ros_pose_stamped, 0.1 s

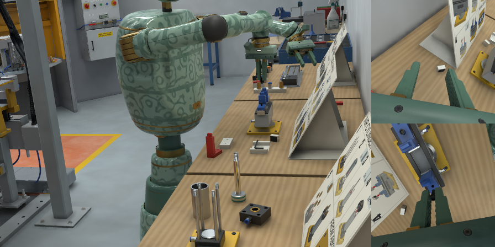R 407 68 197, -1 -1 -100, -100 -3 1, 8. L 510 331 201, 54 -63 -55, -76 -65 1, 42. Base. Camera 1147 -1761 610, -49 82 -28, 87 49 -9
right_pose: {position: {x: 0.4070, y: 0.0681, z: 0.1971}, orientation: {x: 0.718, y: -0.696, z: -0.001, w: 0.008}}
right_gripper: {position: 0.0085}
left_pose: {position: {x: 0.5101, y: 0.3310, z: 0.2015}, orientation: {x: 0.803, y: -0.365, z: 0.428, w: 0.200}}
left_gripper: {position: 0.0424}
base: {forward: 0.0000, left: 0.0000, turn_left: 0.000}

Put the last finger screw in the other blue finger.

right_pose: {position: {x: 0.4119, y: 0.0871, z: 0.1606}, orientation: {x: 0.773, y: -0.634, z: -0.002, w: 0.004}}
right_gripper: {position: 0.0000}
left_pose: {position: {x: 0.5101, y: 0.3307, z: 0.2016}, orientation: {x: 0.802, y: -0.365, z: 0.428, w: 0.200}}
base: {forward: -0.0001, left: -0.0002, turn_left: 0.000}
